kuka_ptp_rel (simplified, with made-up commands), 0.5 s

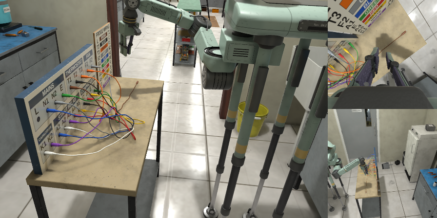R joints 82 108 -67 101 104 -102 66, 660 -237 1018, 14 -11 -98, -67 -74 -2, 18. Torso joints 595. Base. Camera 364 1019 1410, 6 -87 -49, -99 -10 4

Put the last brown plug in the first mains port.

PTP_REL {A1 4.72, A2 -4.17, A3 -9.91, A4 -5.47, A5 -6.47, A6 3.17, A7 18.35}
GRIP(17.8)
